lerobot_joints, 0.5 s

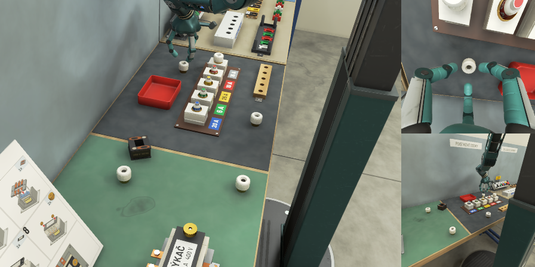R joints 33 27 50 -41 -75 -89, 420 -300 72, 0 0 -100, 40 92 0, 48, tips 0 -32 152, 28 16 152, -28 16 152. Torso joints 827. Base. Camera 178 975 749, 10 -78 -62, -98 -18 8
{"j1.pos": 32.6, "j2.pos": 27.4, "j3.pos": 50.4, "j4.pos": -41.0, "j5.pos": -74.8, "j6.pos": -89.2, "grip.pos": 32, "thumb_x.pos": 0.0, "thumb_y.pos": -32.3, "thumb_z.pos": 152.1, "index_x.pos": 28.0, "index_y.pos": 16.1, "index_z.pos": 152.0, "middle_x.pos": -28.0, "middle_y.pos": 16.2, "middle_z.pos": 152.2, "t1.pos": 826.6, "forward.pos": 0.0, "left.pos": 0.0, "turn_left.pos": 0.0}

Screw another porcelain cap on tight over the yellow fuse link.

{"j1.pos": 32.6, "j2.pos": 31.5, "j3.pos": 35.6, "j4.pos": -43.6, "j5.pos": -66.5, "j6.pos": -81.8, "grip.pos": 33, "thumb_x.pos": 0.0, "thumb_y.pos": -32.4, "thumb_z.pos": 152.1, "index_x.pos": 28.5, "index_y.pos": 16.0, "index_z.pos": 152.0, "middle_x.pos": -28.3, "middle_y.pos": 16.3, "middle_z.pos": 152.2, "t1.pos": 826.6, "forward.pos": 0.0, "left.pos": 0.0, "turn_left.pos": 0.0}
